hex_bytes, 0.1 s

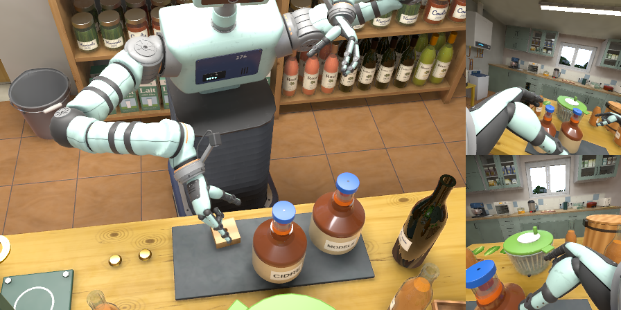R -7 873 547, 74 65 -16, -21 -1 -98, 55, tips 12 -7 104, 13 85 105, 6 37 62. L 208 740 878, -59 49 -64, -67 15 73, 81, tips 13 10 103, 18 -89 104, 3 -89 105. Base. Camera 1085, 0 77 63, 100 1 0

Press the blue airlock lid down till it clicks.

7F98007FA80B8217EF51E8008008008008008008008008007FB7FB7FD800800800000800800800800800800800800800800800800
